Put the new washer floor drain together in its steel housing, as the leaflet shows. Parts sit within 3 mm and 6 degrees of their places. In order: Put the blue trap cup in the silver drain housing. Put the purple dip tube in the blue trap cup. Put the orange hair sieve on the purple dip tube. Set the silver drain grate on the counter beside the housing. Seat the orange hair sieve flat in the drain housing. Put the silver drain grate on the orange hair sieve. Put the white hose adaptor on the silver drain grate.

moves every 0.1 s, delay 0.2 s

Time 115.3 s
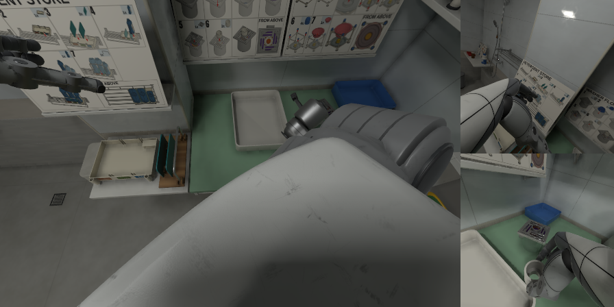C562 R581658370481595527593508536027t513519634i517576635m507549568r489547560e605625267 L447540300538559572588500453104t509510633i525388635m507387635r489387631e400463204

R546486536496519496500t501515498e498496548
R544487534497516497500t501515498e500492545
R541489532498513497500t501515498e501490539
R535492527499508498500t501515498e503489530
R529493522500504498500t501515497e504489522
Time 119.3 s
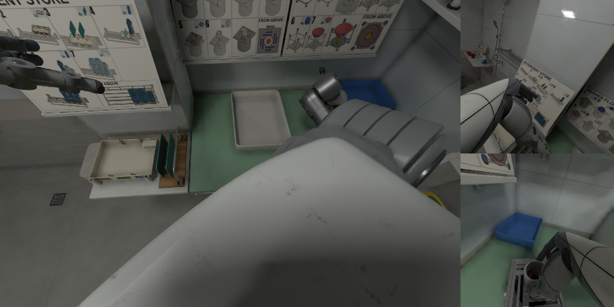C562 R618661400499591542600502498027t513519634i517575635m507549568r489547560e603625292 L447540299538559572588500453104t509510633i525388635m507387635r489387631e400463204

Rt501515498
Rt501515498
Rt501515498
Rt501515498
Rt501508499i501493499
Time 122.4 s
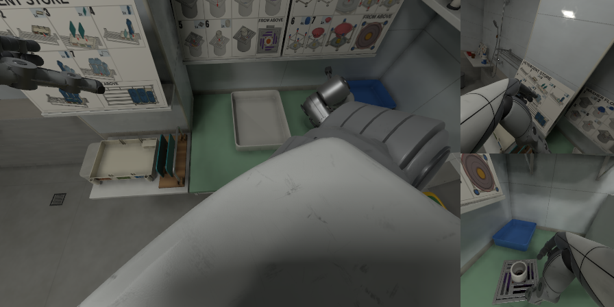C562 R612647384500588547600501498042t512511634i516591636m507547580r489543571e606625277 L447540299538559572588500453104t509510633i525388635m507387635r489387631e400463204

R495496478
R497498487
hold
hold
hold
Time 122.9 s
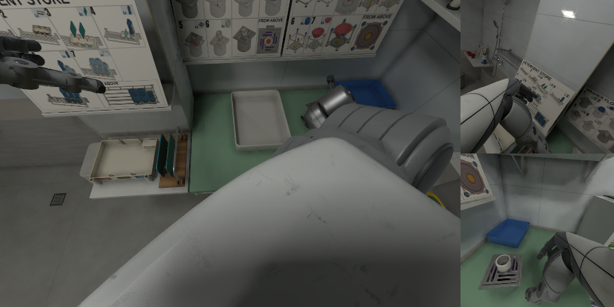C562 R608643370499588547600502498042t512511634i516591636m507547580r489543571e605625266 L447540300538559572588500453104t509510633i525388635m507387635r489387631e400463204

hold
hold
hold
hold
hold
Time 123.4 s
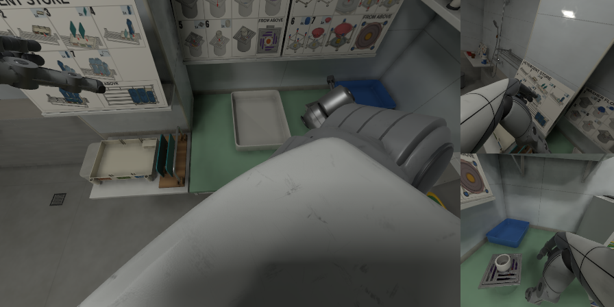C562 R608643370499588547600502498042t512511634i516591636m507547580r489543571e605625266 L447540300538559572588500453104t509510633i525388635m507387635r489387631e400463204

hold
hold
hold
hold
hold
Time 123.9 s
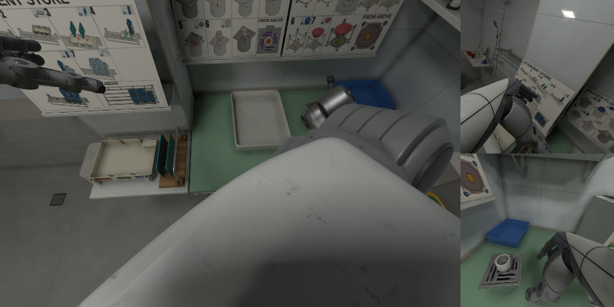C562 R608643370499588547600502498042t512511634i516591636m507547580r489543571e605625266 L447540300538559572588500453104t509510633i525388635m507387635r489387631e400463204

done
